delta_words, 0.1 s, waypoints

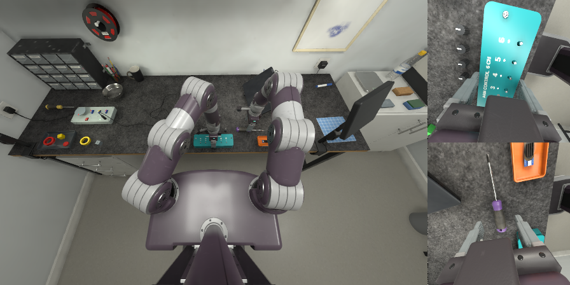R 221 772 502, -5 100 0, 0 0 -100, 71. L -3 812 414, 0 100 1, 1 1 -100, 83. Base. Head 0 64. Camera 855, 0 90 43, 100 0 0

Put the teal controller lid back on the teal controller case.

R right 0 tipaway 0 L near 1 tipaway 0 close 10 B500500500
